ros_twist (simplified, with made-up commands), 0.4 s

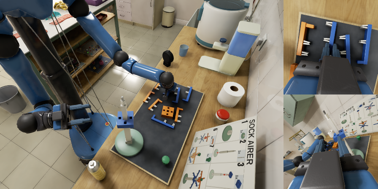R 526 -225 1316, 75 66 5, 62 -67 -41, 45. L 675 298 1045, -2 50 -87, 100 4 0, 13. Base. Camera 889 -403 1832, -34 55 -76, 85 53 0

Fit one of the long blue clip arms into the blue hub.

right_twist: {linear: {x: 0.000, y: 0.000, z: 0.000}, angular: {x: 0.00, y: 0.00, z: 0.00}}
right_gripper: {position: 0.045}
left_twist: {linear: {x: 0.006, y: -0.017, z: 0.073}, angular: {x: -0.06, y: -0.01, z: -0.07}}
left_gripper: {position: 0.000}
cmd_vel: {linear: {x: 0.000, y: 0.000}, angular: {z: 0.000}}
